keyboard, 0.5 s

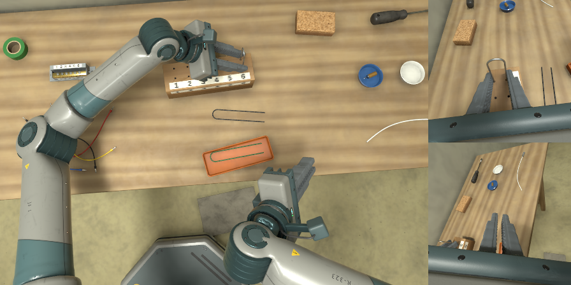R 190 695 51, 53 66 54, 22 51 -83, 9. L 70 859 338, 70 70 10, 14 0 -99, 29. Camera 956, 0 99 14, 100 0 0

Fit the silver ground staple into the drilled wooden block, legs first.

L> f1 s1 z24
